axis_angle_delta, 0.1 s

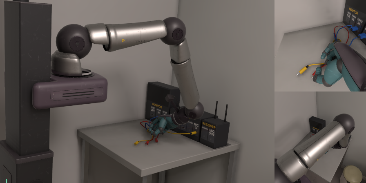R 476 70 42, -60 31 -74, 47 88 -1, 14, tips 18 26 106, 17 68 108, 6 43 74, -10 40 66, -22 40 59. Base. Camera -483 -1042 556, 60 77 -22, 79 -60 7

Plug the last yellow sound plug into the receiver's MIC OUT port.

position: -1.2 0.6 -0.5; rotation: -0.04 -0.13 0.99 12.6; gripper: 1.4; thumb: 0.0 0.0 0.0; index: 0.0 0.0 0.0; middle: 0.0 0.0 -0.1; ring: 0.0 0.0 0.0; little: 0.0 0.0 0.0
base: 0.0 0.0 0.0
